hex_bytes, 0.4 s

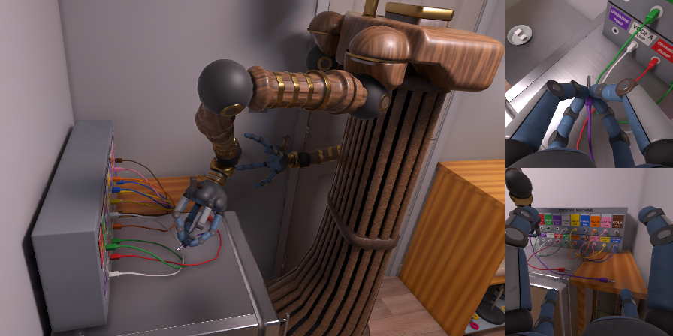R 66 655 1360, -84 -17 -51, -48 68 56, 195, tips 0 -110 179, 109 0 179, 0 109 179, -109 0 179. L -123 672 835, -35 71 -61, -87 -49 -8, 12, tips 0 14 175, 11 0 174, 3 -18 176, -18 3 176. Base. Camera 810, 4 45 89, 100 -10 0

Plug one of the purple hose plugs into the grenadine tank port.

7FB7F88038008008000008008008008008008008008008008008008006F8AE4831657628A82FFF800800800800800800800800800800800800800800800
